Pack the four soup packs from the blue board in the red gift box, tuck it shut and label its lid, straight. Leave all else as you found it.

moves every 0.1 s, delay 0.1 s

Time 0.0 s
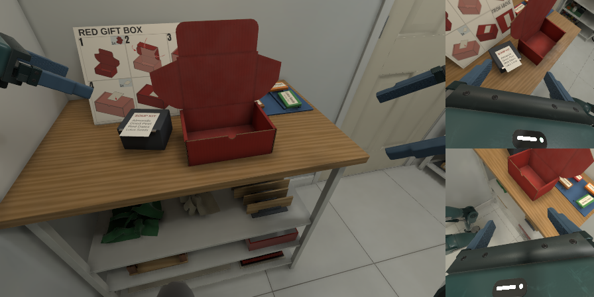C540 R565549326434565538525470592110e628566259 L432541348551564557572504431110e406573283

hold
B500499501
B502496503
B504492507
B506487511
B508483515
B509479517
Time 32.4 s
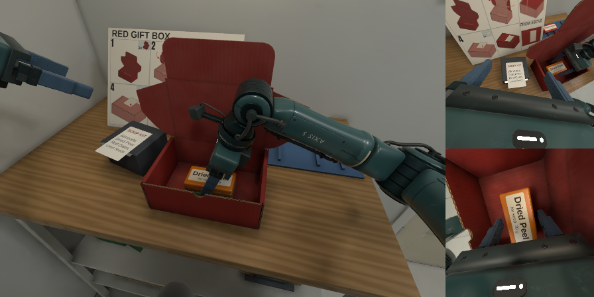C540 R492592334463593508520500598072e581568315 L432541348551564557572504431110e406573283

R510465496500500500503
R517463493
R528469492
R539478490
R548489488500500501500
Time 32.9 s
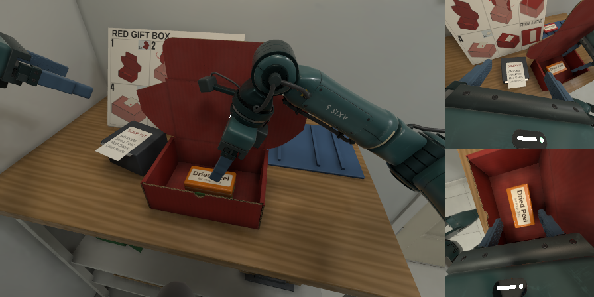C540 R502575330463593508520500598075e590560314 L432541348551564557572504431110e406573283

R552497487
R554500487
R555500488499500500500
R554502491
R554504496500499501500
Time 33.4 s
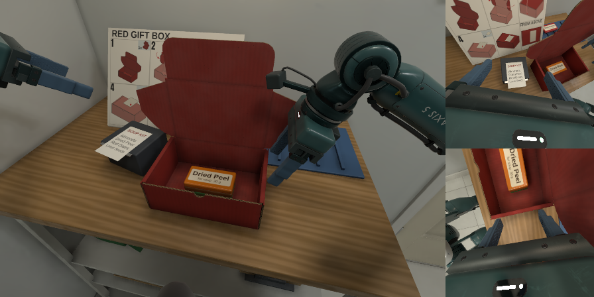C540 R530574324462592508521500598075e616556293 L432541348551564557572504431110e406573283

R552508506500499501500
R549512516
R541513526500500501500
R532512535500499501500
R521511544
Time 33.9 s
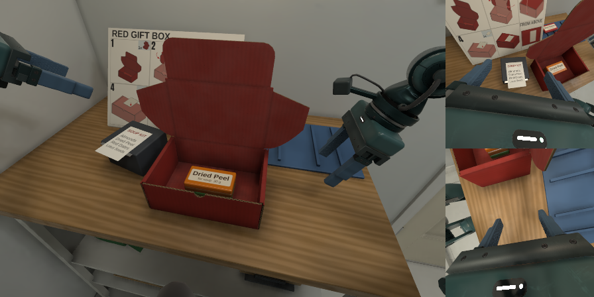C540 R555578332460591508520500598075e627549277 L432541348551564557572504431110e406573284

R512511551500499500500
R507510553
R504509552
R497506553500499500500
R489505553
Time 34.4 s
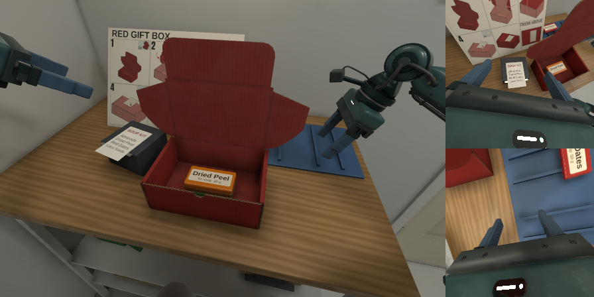C540 R560583359459591507518501598075e614559295 L432541348551564557572504431110e406573283

R480502552501499500500
R474500549
R470498548501499499500
R470498546501499499500
R474498538501499500500
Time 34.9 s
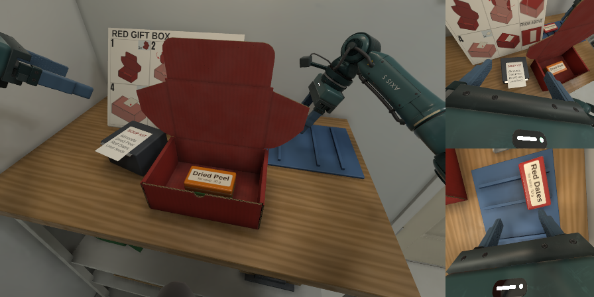C540 R549584386458591506516501599075e589556315 L432541348551564557572504431110e406573283

R481498527
R489498515
hold
hold
hold
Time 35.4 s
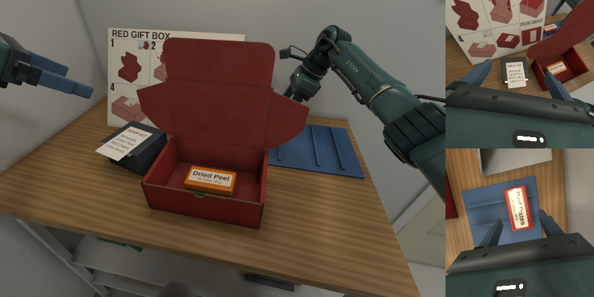C540 R542584395458590506515500599075e579551320 L432541348551564557572504431110e406573283

R497505500
R495511500
R492517500
R490521500
R491520501
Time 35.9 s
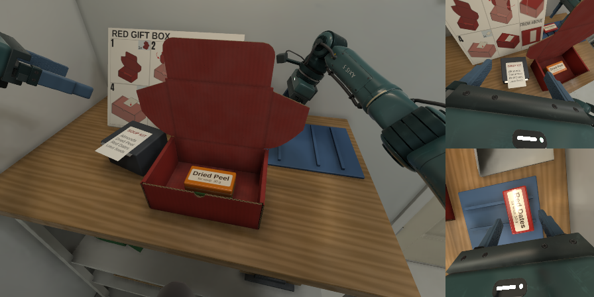C540 R540589395458591506515500599075e578554320 L432541348551564557572504431110e406573283

R492517501
R494512501
R496508500
R499504500
hold
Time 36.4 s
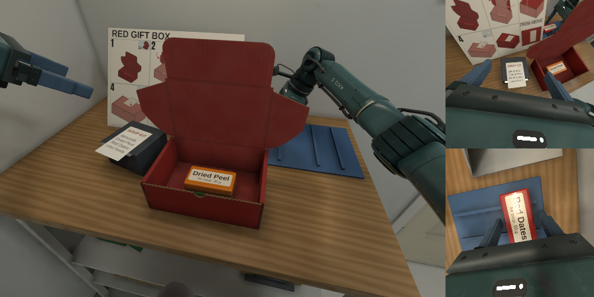C540 R536596396458590506515500599075e577557320 L432541348551564557572504431110e406573283

hold
R500499500500500500475
hold
hold
R500500500
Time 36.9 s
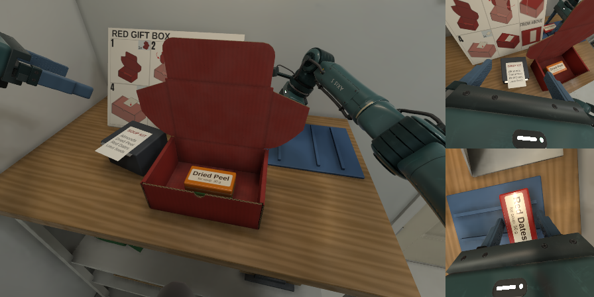C540 R536596396458590506515500599059e577557320 L432541348551564557572504431110e406573283

hold
hold
R500500500500500500491
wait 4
R502493500
R506485497
R513479489
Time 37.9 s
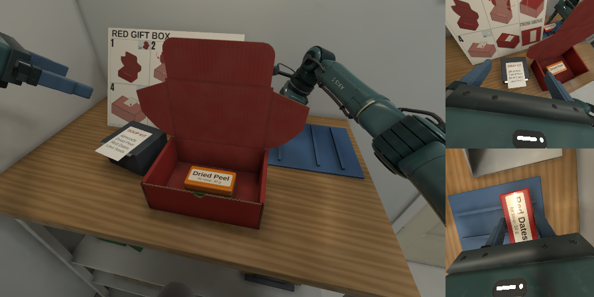C540 R538593395458591506515500599057e578556320 L432541348551564557572504431110e406573283

R520478479500501500500
R527483468
R531489459
R532492456499501500500
R530493455
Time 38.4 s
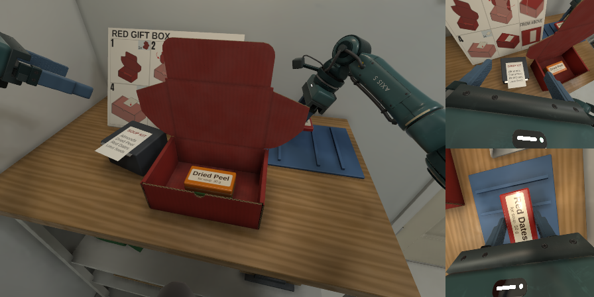C540 R552585378459591508517499599057e601559308 L432541348551564557572504431110e406573283

R525493453499501501500
R518492451
R508491448
R499491446500501500500
R494491446
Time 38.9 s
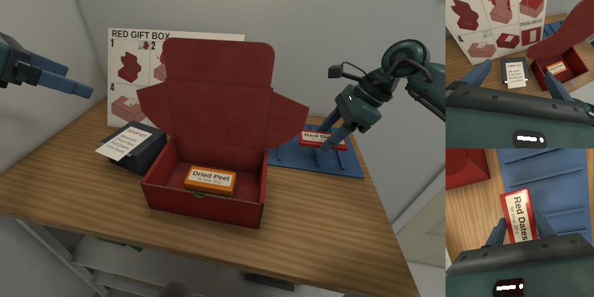C540 R559581351459591509519499598057e621555287 L432541348551564557572504431110e406573283

R491490446
R483489451499500501500
R474488457499501501500
R462487467
R454487477
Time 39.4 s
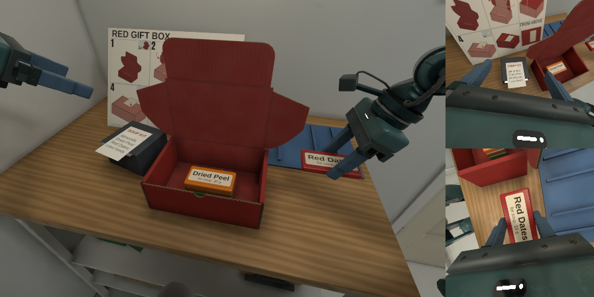C540 R549575327459591509520500598057e627549278 L432541348551564557572504431110e406573284

R448490490
R446494500
R446497507
R446499511
R445501512
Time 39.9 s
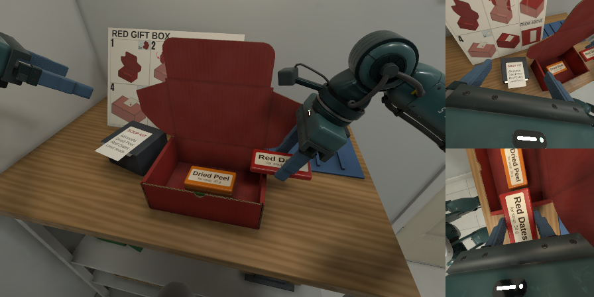C540 R521572326459591508520501598057e606560303 L432541348551564557572504431110e406573283

R445502513
R447503513501501500500
R450505512
R463507509
R477508507
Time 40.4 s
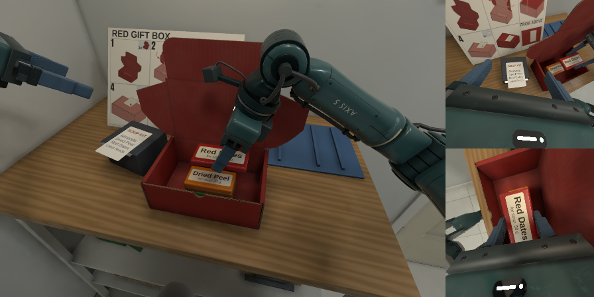C540 R495574332459591509521500598057e582562317 L432541348551564557572504431110e406573283

R490505504
hold
hold
hold
R500510501
R500521501
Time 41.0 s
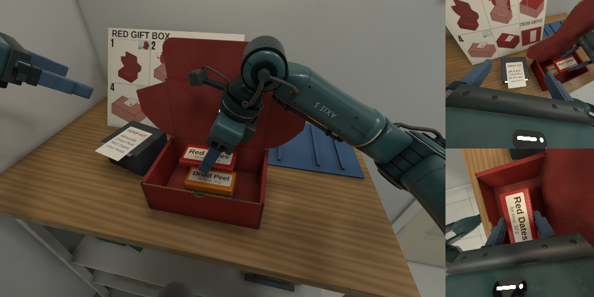C540 R492576333458590509521500598057e580563317 L432541348551564557572504431110e406573283

R501529502
R501529502
R501521501
R500511500500500500515
R500504500
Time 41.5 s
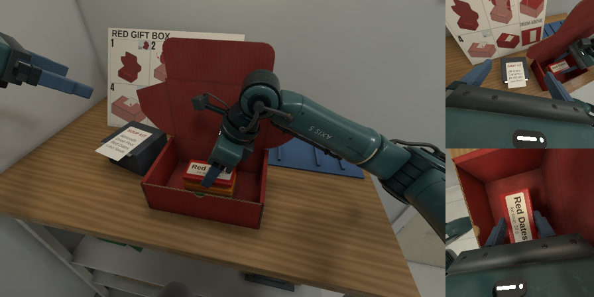C540 R492588334458590509521500598057e582569314 L432541348551564557572504431110e406573283

R500501500
hold
hold
hold
R501492499
R503483498
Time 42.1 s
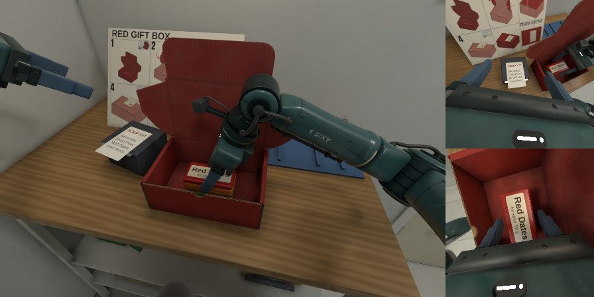C540 R492589334458591509521500598072e582568314 L432541348551564557572504431110e406573283

R505471496
R506462495500500500468
R504456494500500499500
R501457494499500497500
R499468496
